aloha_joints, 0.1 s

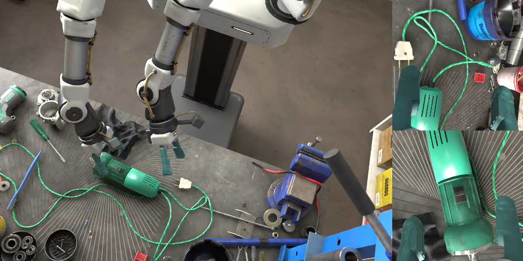R joints 9 66 5 83 49 33 43, 548 -128 100, 18 46 -87, 98 -8 16, 72. L joints -47 59 -16 94 -62 37 6, 521 35 163, 54 49 -69, 82 -12 56, 72. Torso joints 790. Camera 808 106 972, -43 -5 -90, -33 94 10
[-0.814, 1.030, -0.277, 1.641, -1.084, 0.650, 0.098, 1.00, 0.149, 1.152, 0.087, 1.446, 0.852, 0.576, 0.757, 1.00, 0.790]

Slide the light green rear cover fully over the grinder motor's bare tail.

[-0.814, 1.029, -0.277, 1.641, -1.084, 0.650, 0.097, 1.00, 0.171, 1.025, 0.067, 1.541, 0.831, 0.626, 0.771, 1.00, 0.790]
